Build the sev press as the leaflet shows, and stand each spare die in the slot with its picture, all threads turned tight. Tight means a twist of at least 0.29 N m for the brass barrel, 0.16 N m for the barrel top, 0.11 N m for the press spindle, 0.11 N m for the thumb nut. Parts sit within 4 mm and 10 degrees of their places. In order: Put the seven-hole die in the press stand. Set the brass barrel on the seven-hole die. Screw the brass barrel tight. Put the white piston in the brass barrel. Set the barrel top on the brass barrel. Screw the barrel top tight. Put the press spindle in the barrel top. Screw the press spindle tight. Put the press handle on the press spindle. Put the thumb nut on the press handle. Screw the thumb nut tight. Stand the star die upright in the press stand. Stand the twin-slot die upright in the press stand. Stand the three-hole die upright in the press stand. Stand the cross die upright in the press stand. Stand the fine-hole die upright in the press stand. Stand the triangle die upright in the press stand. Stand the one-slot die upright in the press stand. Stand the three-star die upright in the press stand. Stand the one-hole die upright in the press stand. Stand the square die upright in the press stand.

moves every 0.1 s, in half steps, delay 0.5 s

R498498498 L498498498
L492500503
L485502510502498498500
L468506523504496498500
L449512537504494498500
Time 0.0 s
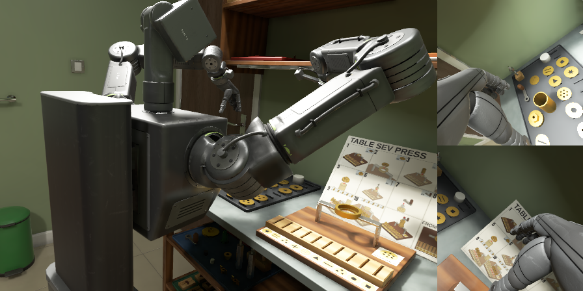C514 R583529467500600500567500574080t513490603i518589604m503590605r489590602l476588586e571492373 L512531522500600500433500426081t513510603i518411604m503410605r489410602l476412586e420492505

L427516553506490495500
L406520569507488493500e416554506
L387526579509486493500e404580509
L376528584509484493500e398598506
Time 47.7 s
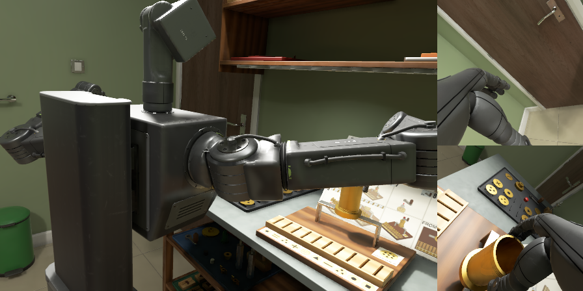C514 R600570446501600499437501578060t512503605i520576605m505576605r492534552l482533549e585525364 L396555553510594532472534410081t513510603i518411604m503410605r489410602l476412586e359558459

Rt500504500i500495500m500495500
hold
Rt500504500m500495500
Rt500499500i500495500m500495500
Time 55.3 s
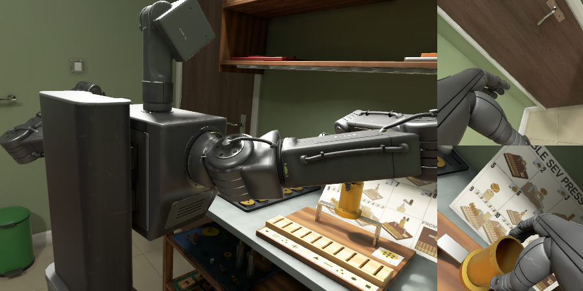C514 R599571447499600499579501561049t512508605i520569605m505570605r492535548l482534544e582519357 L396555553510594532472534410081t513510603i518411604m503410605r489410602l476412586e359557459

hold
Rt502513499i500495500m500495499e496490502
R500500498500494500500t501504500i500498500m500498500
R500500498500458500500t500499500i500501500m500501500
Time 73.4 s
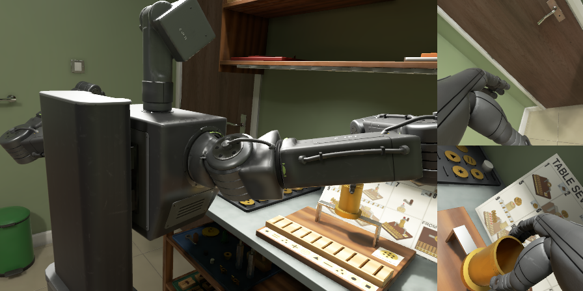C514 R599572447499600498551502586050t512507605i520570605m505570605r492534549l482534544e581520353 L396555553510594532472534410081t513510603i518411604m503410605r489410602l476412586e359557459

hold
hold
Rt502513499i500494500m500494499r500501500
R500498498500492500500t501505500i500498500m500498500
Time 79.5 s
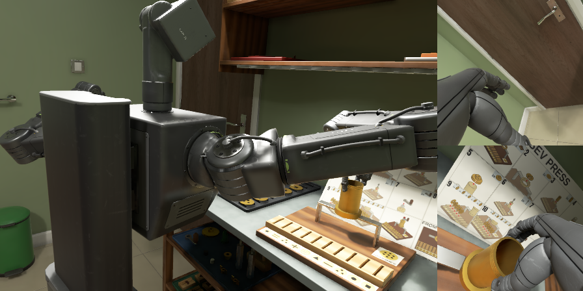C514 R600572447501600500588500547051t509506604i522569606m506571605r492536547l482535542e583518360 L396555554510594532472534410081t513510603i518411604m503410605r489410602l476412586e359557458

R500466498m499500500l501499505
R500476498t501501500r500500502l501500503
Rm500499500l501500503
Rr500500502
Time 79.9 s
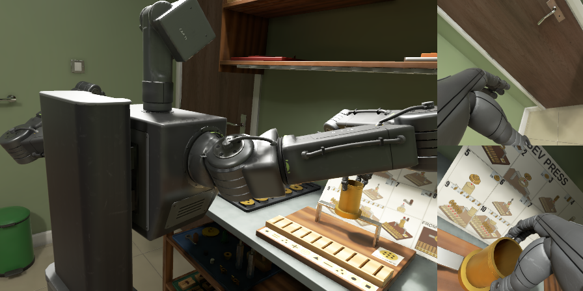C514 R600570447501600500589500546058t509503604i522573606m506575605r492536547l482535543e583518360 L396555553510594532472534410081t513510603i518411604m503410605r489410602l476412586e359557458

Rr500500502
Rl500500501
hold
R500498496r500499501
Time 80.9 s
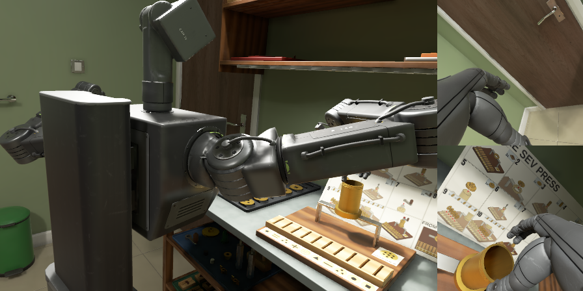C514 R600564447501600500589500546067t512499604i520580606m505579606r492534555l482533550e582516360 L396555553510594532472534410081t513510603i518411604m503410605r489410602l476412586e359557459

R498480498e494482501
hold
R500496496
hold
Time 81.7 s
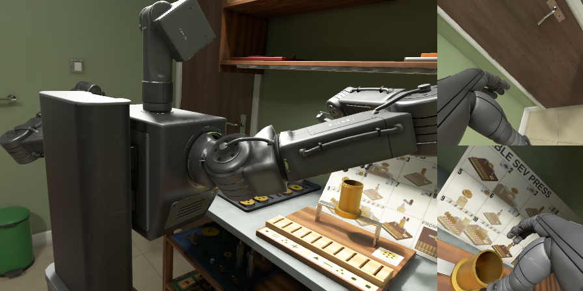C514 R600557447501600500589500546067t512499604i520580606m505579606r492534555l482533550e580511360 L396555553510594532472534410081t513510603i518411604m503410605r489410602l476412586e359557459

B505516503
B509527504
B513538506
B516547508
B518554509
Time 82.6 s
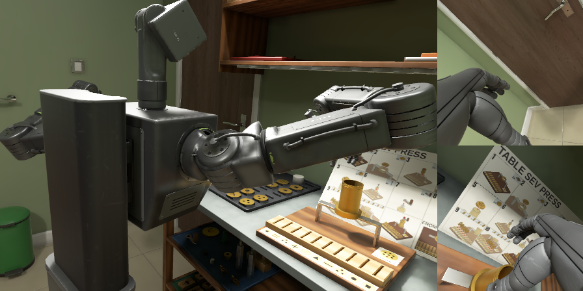C514 R593557460501600500588500548067t512499604i520580606m505579606r492534555l482533550e575511370 L387554564510594533473534410081t513510603i518411604m503410605r489410602l476412586e353557467

B520558510
B518553509
B515546508
B512536506
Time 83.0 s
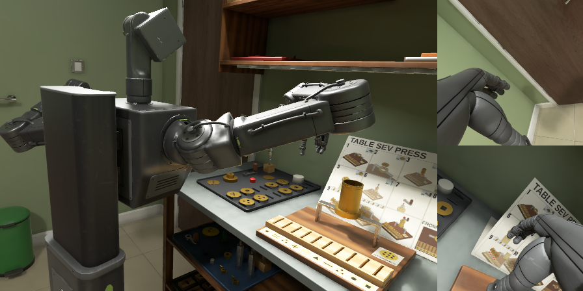C514 R577557488501600500587500550067t512499604i520580606m505579606r492534555l482533550e563511396 L369555585509594533476534409081t513510603i518411604m503410605r489410602l476412586e338557486

B508526504
B505514502
hold
hold
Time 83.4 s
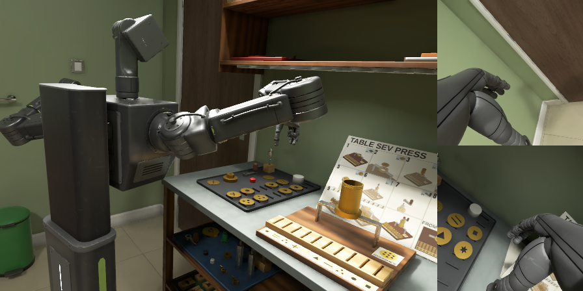C514 R562557514501600499585500553067t512499604i520580606m505579606r492534555l482533550e550511422 L351555605508594533479534408081t513510603i518411604m503410605r489410602l476412586e322557505

hold
hold
hold
hold
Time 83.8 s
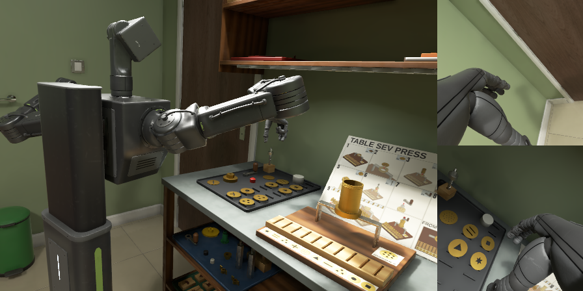C514 R555557523501600500585499553067t512499604i520580606m505579606r492534555l482533550e544511434 L344555613508594533480534408081t513510603i518411604m503410605r489410602l476412586e315557514

hold
hold
R509506505t500502500i500499500m500498500
R520514516500498500500t501504501i499500500m500499500
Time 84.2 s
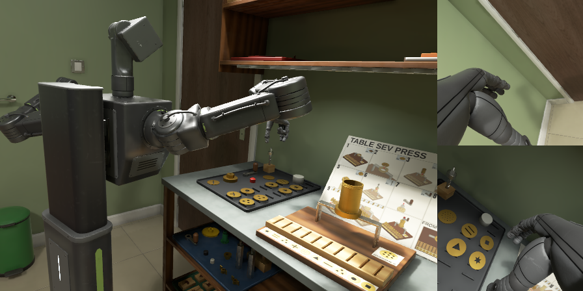C514 R556557523501600500585500553067t512499604i520580606m505579606r492534555l482533550e544511434 L345555612507594533480534408081t513510603i518411604m503410605r489410602l476412586e315557514

R538532537500494500500t501514501i499495501m500494500r500500499l500500499
R555548553500492500500t500501500i500499500m500500499r500500501l500499500
R573566569502490500500t500508499i500496500m500495499r500500499l500500499
R586580580502490500500t500494499i501500499m500501500r500500501l500500501e508528584
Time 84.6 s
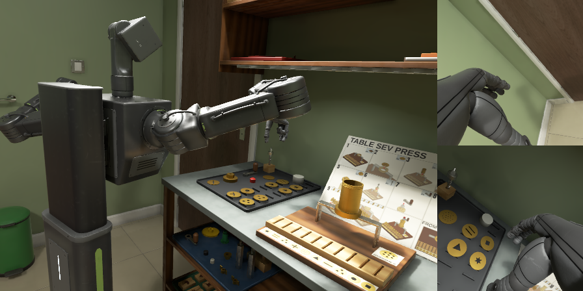C514 R556557523501600500585500553067t512499604i520580606m505579606r492534555l482533550e544511434 L344555612508594533480534408081t513510603i518411604m503410605r489410602l476412586e315557515

R593590585502488500500e505536594
R595596587502488500500e502548604
R595598587502488498500m500501500e496562609
R592600583502488498500e489576614
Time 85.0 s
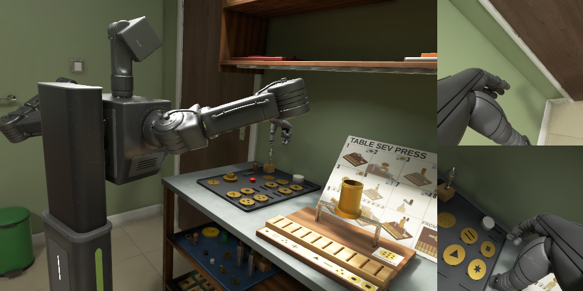C514 R563562529500600499583500556057t513507605i519577606m505576605r492534555l482533550e545512439 L344555612508594533480534408081t513510603i518411604m503410605r489410602l476412586e315557515

R582594576504490498500e483586610
R571584567504490498500e472586605
R553566549
R537546533502494498500
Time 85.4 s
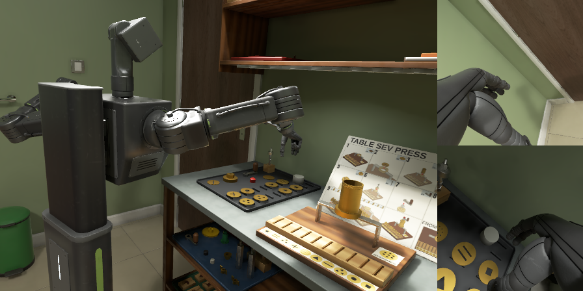C514 R578577544499600499579501561061t513503604i520576605m505576605r492534556l482533551e546518454 L344555612507594533480534408081t513510603i518411604m503410605r489410602l476412586e315558515

R522526516
hold
hold
hold
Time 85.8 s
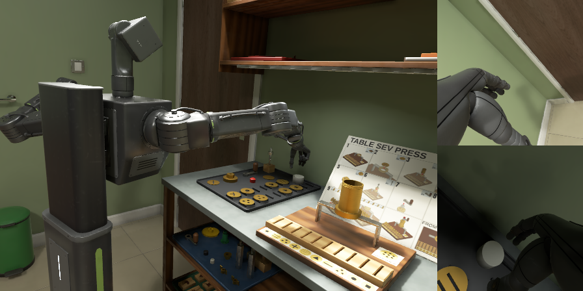C514 R591593557499600499575501566062t513502604i520577605m505576605r492534556l482533551e544531472 L345555612507594533480534408081t513510603i518411604m503410605r489410602l476412586e315557514

R500498498
hold
R500502498
R500506498
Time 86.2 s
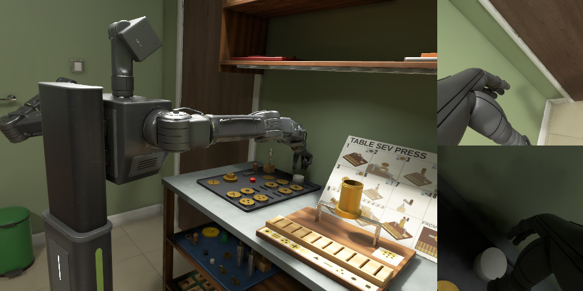C514 R595597560499600500574501568062t513502604i520577605m505576605r492534556l482533551e540539481 L344555612508594533480534408081t513510603i518411604m503410605r489410602l476412586e315557514

R500516498
R500528498
R498536498
R500536498
R500530498
R500522498
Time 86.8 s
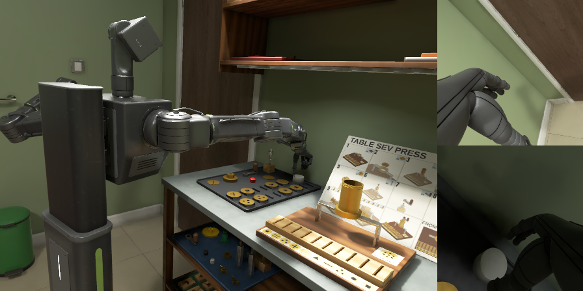C514 R595598560500600500574500568062t513502604i520577605m505576605r492534556l482533551e540539481 L344555612508594533480534408081t513510603i518411604m503410605r489410602l476412586e315557514

R500512498
hold
hold
hold
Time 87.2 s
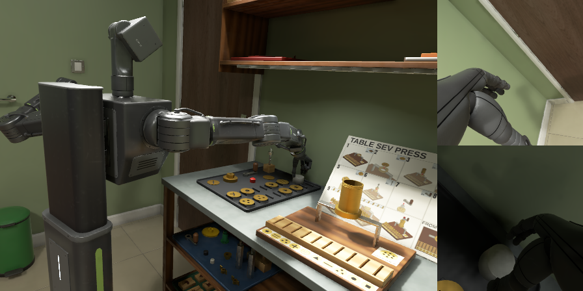C514 R595604561500600500574500568062t513502604i520577605m505576605r492534556l482533551e539542482 L344555612508594533480534408081t513510603i518411604m503410605r489410602l476412586e315557514

hold
hold
R500498496
hold
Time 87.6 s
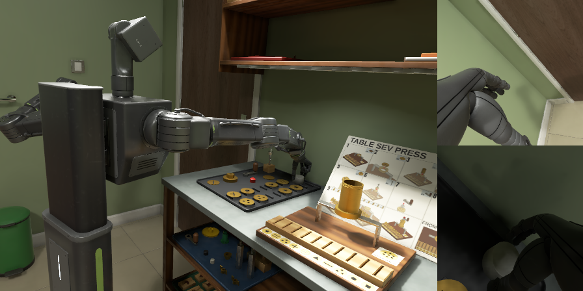C514 R595606561500600500574500568062t513502604i520577605m505576605r492534556l482533551e538544483 L344555612508594533480534408081t513510603i518411604m503410605r489410602l476412586e315557514

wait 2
R498498496t500505500i500495500m500495500
hold
Rt500505500i500495500m500495500
Rt500505500i500495500m500495500
Rt500505500i500495500m500495500
Rt500505500i500495500m500495500
Rt500505500i500495500m500495500
Rt500499500i500495500m499500500
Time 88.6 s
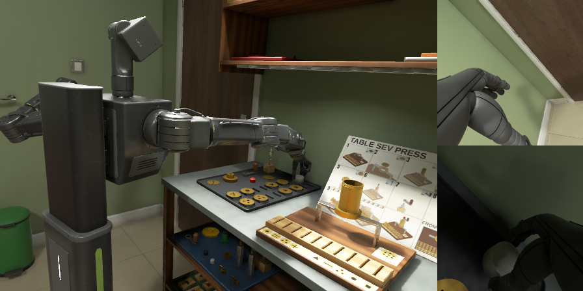C514 R595606561500600500574500568053t513506604i520572605m505572605r492534556l482533551e538544483 L344555612508594533480534408081t513510603i518411604m503410605r489410602l476412586e315557514

Rt500503500i499499500m500498500l500500499
Rt500510499i499497500m500496499r500500498l500500498
Rt501517498i499495499m500493498l501500498
Ri499494499m500493498r500500497l501500498
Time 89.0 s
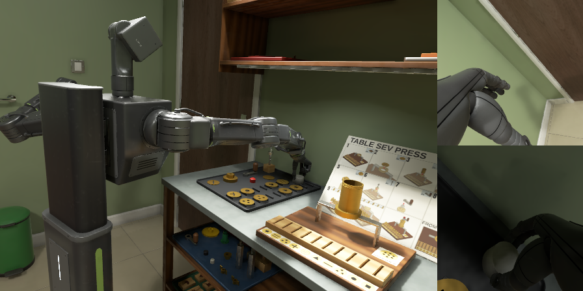C514 R595606561500600500574500568044t513510605i520566605m505567605r492534556l482533551e538544483 L344555612508594533480534408081t513510603i518411604m503410605r489410602l476412586e315557514

Rt501516498i499492499m500491498l501500498
Rr500500498
R500496496r500500498l500500498
R500492496r500500498l500500498
R500484498
R500472498r500500498l500501498
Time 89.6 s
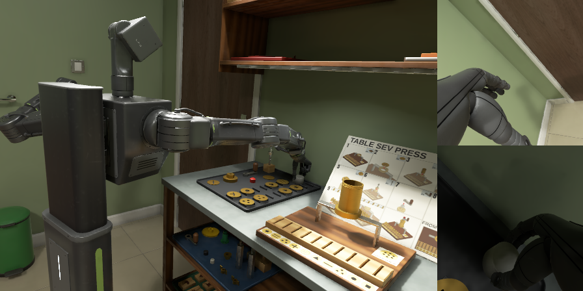C514 R595606561500600500574500568042t513512604i520566605m505566605r492534553l483533548e538544483 L344555612508594533480534408081t513510603i518411604m503410605r489410602l476412586e315557514

R500466498
R500468496
R498476496t500517497i500493499r500501498l500501499
R500486496
hold
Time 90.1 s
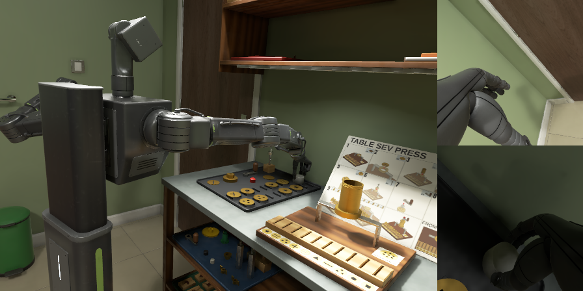C514 R595605560500600500574500568041t513511605i520565605m505566605r492533551l482533546e539544483 L344555612508594533480534408081t513510603i518411604m503410605r489410602l476412586e315557514

R500496498
Rr499501499l500501499
hold
hold
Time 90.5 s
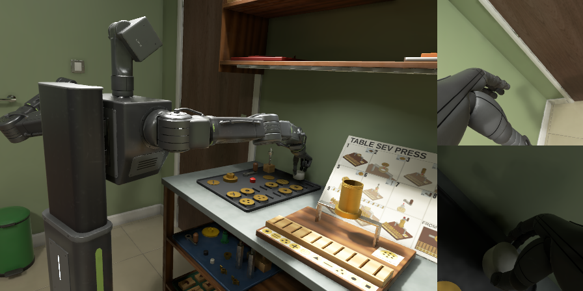C514 R595600561500600500574500568041t513511605i520565605m505566605r492534549l482534544e539541482 L344555612508594533480534408081t513510603i518411604m503410605r489410602l476412586e315557514

R500492496
R497482494
R489470489t502516497r500501500
R478462480
R459460466e524438439
R439462450e529432421
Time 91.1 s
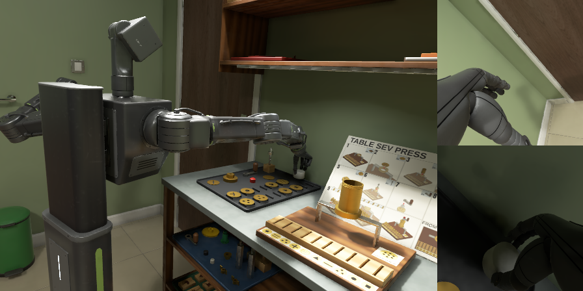C514 R595599561500600500574500568041t512512604i520565605m505566605r491535547l482536543e539541482 L344555612508594533480534408081t513510603i518411604m503410605r489410602l476412586e315557514

R417472432
R400482419
R391492414e522474393
R389500414e517490402
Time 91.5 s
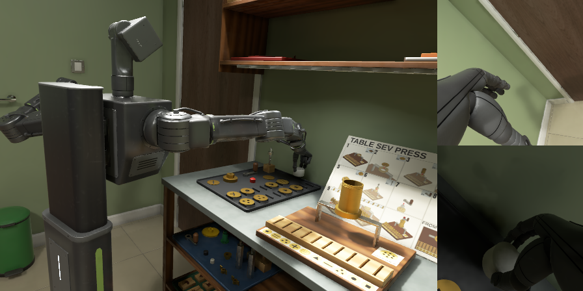C514 R593596560500600500574500568041t513512604i520565605m505566605r491536547l482536543e541537478 L344555612508594533480534408081t513510603i518411604m503410605r489410602l476412586e315557514

R398504423
R413506434
R435506450
R456506464
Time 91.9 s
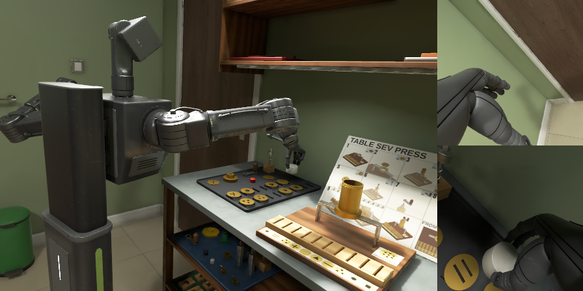C514 R582591550501600500574499568041t513512604i520565605m505566605r491536547l482536543e546526463 L344555612508594533480534408081t513510603i518411604m503410605r489410602l476412586e315557514

R476504478
R489502489
hold
hold
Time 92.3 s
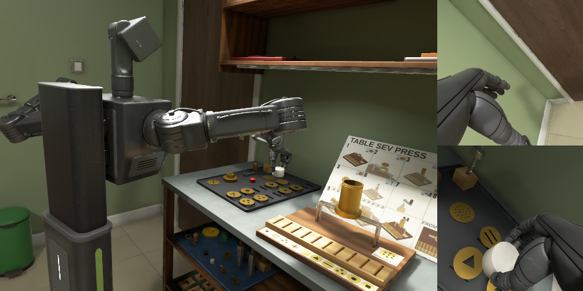C514 R565591538501600500574499568041t513512604i520565605m505566605r491536547l482536543e548525449 L344555612508594533480534408081t513510603i518411604m503410605r489410602l476412586e315557514

hold
R500496498 L500496498
R500486498e500486502 L500486498e500488500
R500474498e500472500 L500474498e500474500
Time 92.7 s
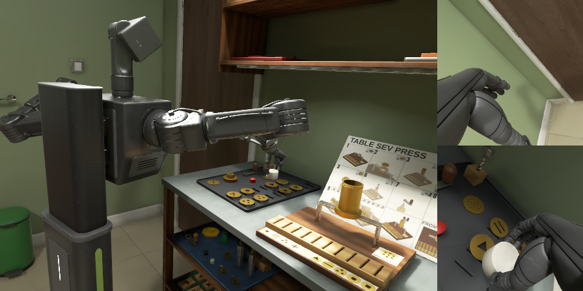C514 R559592533500600500574500568041t513512604i520565605m505566605r491536547l482536543e549526444 L344555612508594533480534408081t513510603i518411604m503410605r489410602l476412586e315557514

R500458498e500456502 L500458496e500458500
R500444498e500448500 L500446496e500448502
R500432498e500440498 L500432496e498440504
R500434498e500442498 L500434498e498440504
R500440496e500444498 L500438498e500444504
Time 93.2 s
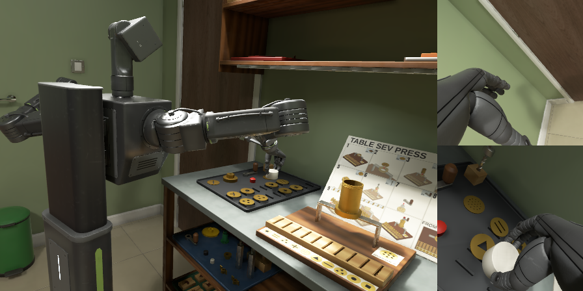C514 R559591533500600500574500568041t513512604i520565605m505566605r491536547l482536543e549525444 L345554612508594533480534408081t513510603i518411604m503410605r489410602l476412586e315557515

R500440496e500444500 L498440498e500444502
R500440498e500442500 L498440498e500444500
R500442498e500442502 L500442498e500442500
R500440498e500442502 L500442496e500442500
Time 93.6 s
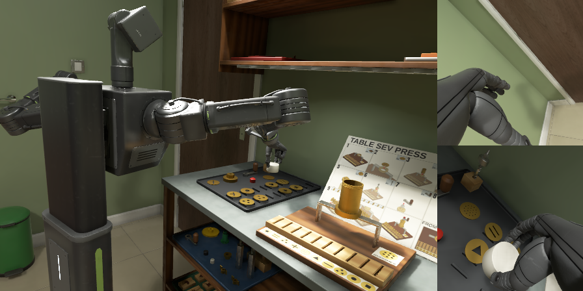C514 R559583533500600500574500568041t513512604i520565605m505566605r491536547l482536543e549517444 L345546612508594533480534408081t513510603i518411604m503410605r489410602l476412586e315549515

R500442498e500444500 L500442496e500442500
R500442498e500444500 L500442496e500444500
R500444498e500446500 L500444498e500444500
R500446498e500444500 L500444498e500444500
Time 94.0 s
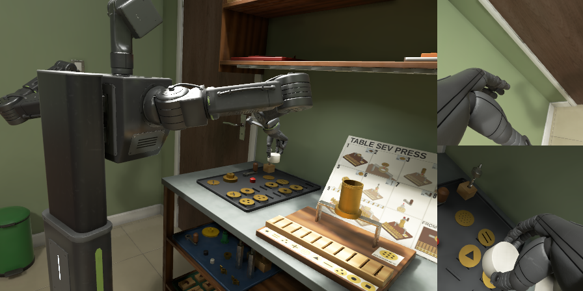C514 R559573533500600500574500568041t513512604i520565605m505566605r491536547l482536543e549508444 L344536612508594533480534408081t513510603i518411604m503410605r489410602l476412586e315540515

R500446496e500444500 L500444498e500444500
R500450496e500446502 L500450496e500446498
R500458496e500452502 L500460496e502452496
R500472498e500468504 L500474496
